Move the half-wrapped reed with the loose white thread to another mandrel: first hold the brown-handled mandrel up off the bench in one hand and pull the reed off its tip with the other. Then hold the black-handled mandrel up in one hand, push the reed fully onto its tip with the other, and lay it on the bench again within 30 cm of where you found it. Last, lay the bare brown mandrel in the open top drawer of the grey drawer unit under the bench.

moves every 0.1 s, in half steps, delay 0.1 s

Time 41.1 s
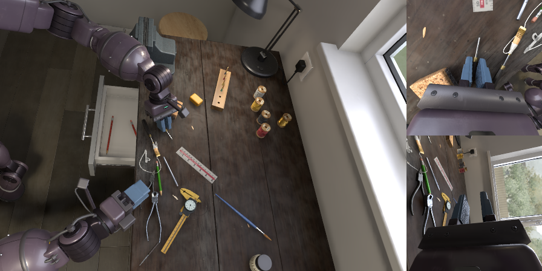C557 R510684317569500573500400500026e398707258 L522720384525591466420500440012e436677443

L500498500
L500490500
L500476500
L498452499
L495434502500502500500e506470517
L480426507501506498500e498464533
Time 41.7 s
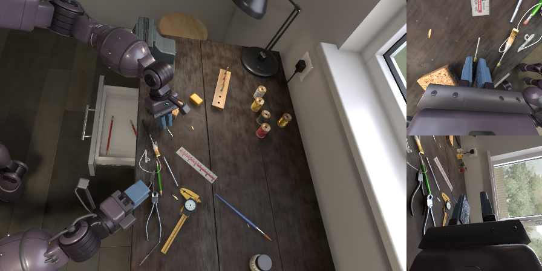C557 R510684317569500573500400500026e398707258 L522711384525591466420500441012e436674445

L459432516502510497500
L430452527504516493500
L407468535505520491500
L389482544506524490500
L382490544507528488500
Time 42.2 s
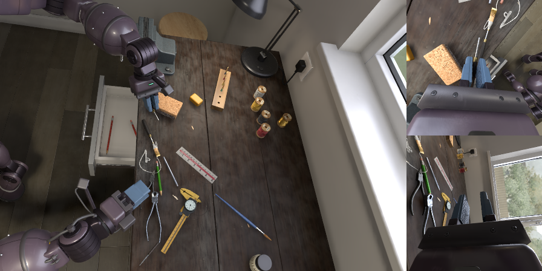C557 R510684317569500573500400500026e398707258 L501699392527590466411509454012e425667462

L388506541506526490500
L403524535505524491500e419466563
L430552527504518493500
L453580519503512495500
L476608510
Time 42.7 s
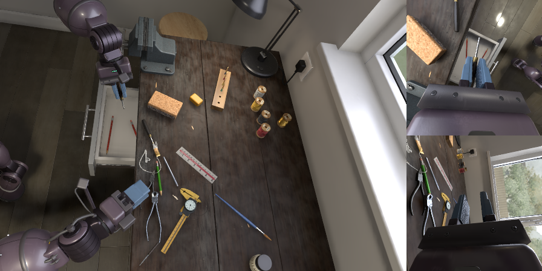C557 R510684317569500573500400500026e398706258 L482708399528589465406517469012e407662475

L494624503
L500632500
L500630500e487564470
L499618502e491554470
L502600501
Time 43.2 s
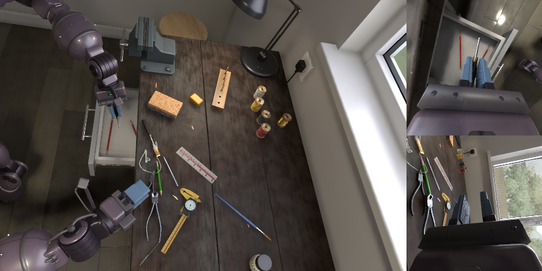C557 R510684317569500573500400500026e398706258 L481742400528589464406517470012e402678469

L500574500
L500546500
L499522502
hold
hold
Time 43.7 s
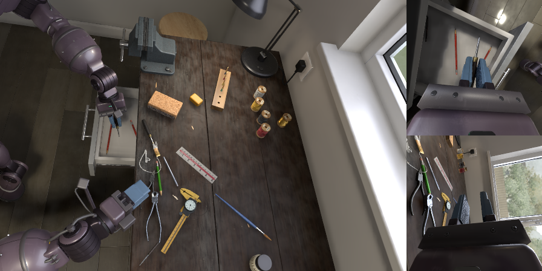C557 R510684317569500573500400500026e398706258 L481751400528589464406517470012e401684465

hold
L500508500
L502518501
L503536502
L507548504
L509562505
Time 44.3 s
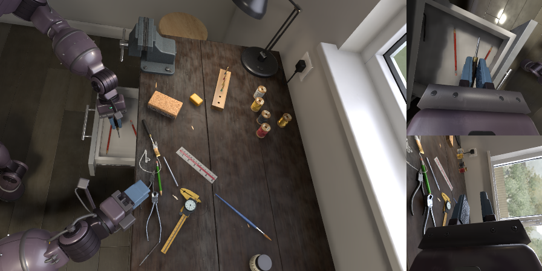C557 R510684317569500573500400500026e398706258 L482757400527589464406517470012e401687463

L513566505499500502500
L516566504e519524469
L520562504500500504500
L521558503498500508500
L520556502495498513500
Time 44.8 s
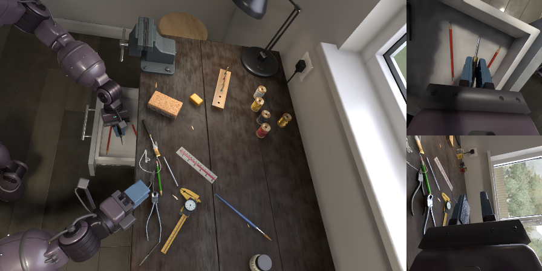C557 R510684317569500573500400500026e398707258 L486774401524590463406513470012e406693454

L517554503496498516500
L511550504496500516500
L506540501498500512500
L502532501497500510500
L501522498
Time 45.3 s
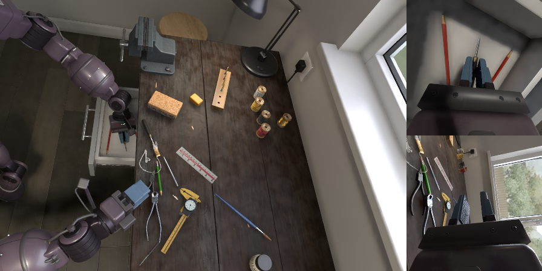C557 R510684317569500573500400500026e398707258 L488784402514591460405502469012e412698444

L500518500
L500512500
hold
L500506500
hold
